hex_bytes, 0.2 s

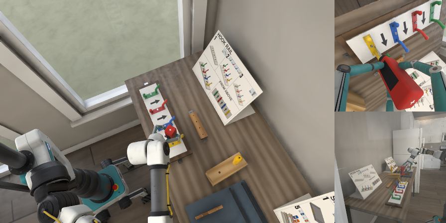R -75 995 341, 29 82 49, 42 -57 71, 40, tips 0 -22 199, 21 15 198, -27 14 199. Base. Camera 1176, -8 90 42, 100 9 0

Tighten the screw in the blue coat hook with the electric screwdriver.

8BD8EF79C7FF7B4833DBE800800800800800800800800800800800800
